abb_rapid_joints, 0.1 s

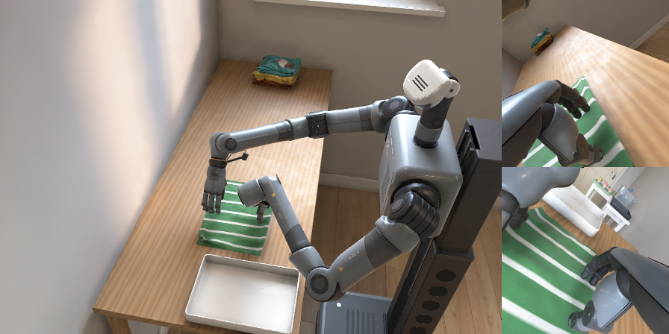R joints 58 27 -44 62 88 -70 -56, 657 -39 41, 0 4 -100, 5 100 4, 56, tips 16 10 124, 27 83 125, 6 83 125, -16 84 121. L joints 35 27 -41 104 68 -77 -36, 497 -30 38, 0 -2 -100, 5 100 -2, 57, tips 17 -10 123, 27 -84 125, 6 -83 125, -16 -84 121. Torso joints 676. Base. Camera 347 1043 1208, 13 -74 -66, -98 -18 1
T_ROB_R: MoveAbsJ [57.8,26.8,-44.4,62.2,88.5,-70.0,-56.2], vmax, fine, tool0;
T_ROB_R: g_MoveTo 56.4;
T_ROB_R: Set_thumb [16.2,10.3,123.6];
T_ROB_R: Set_index [26.9,83.2,124.8];
T_ROB_R: Set_middle [5.6,83.2,124.6];
T_ROB_R: Set_ring [-15.9,83.8,121.2];
T_ROB_L: MoveAbsJ [35.2,26.8,-40.9,103.6,67.8,-76.6,-36.0], vmax, fine, tool0;
T_ROB_L: g_MoveTo 56.8;
T_ROB_L: Set_thumb [17.0,-10.2,123.4];
T_ROB_L: Set_index [26.9,-83.6,125.0];
T_ROB_L: Set_middle [5.6,-83.4,124.9];
T_ROB_L: Set_ring [-15.9,-83.7,120.9];
Set_torso [676.0];
Set_base [0.0,0.0,0.0];

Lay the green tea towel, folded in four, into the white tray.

T_ROB_R: MoveAbsJ [57.4,27.1,-44.2,62.3,88.6,-70.3,-56.8], vmax, fine, tool0;
T_ROB_R: g_MoveTo 56.8;
T_ROB_R: Set_thumb [16.3,10.0,123.6];
T_ROB_R: Set_index [26.4,83.4,124.8];
T_ROB_R: Set_middle [5.6,83.4,124.7];
T_ROB_R: Set_ring [-15.4,84.0,121.2];
T_ROB_L: MoveAbsJ [35.1,26.4,-41.2,103.4,67.4,-76.3,-35.9], vmax, fine, tool0;
T_ROB_L: g_MoveTo 56.7;
T_ROB_L: Set_thumb [17.2,-10.2,123.4];
T_ROB_L: Set_index [26.6,-83.8,125.0];
T_ROB_L: Set_middle [5.6,-83.6,125.0];
T_ROB_L: Set_ring [-15.7,-84.2,120.9];
Set_base [0.1,0.0,0.0];
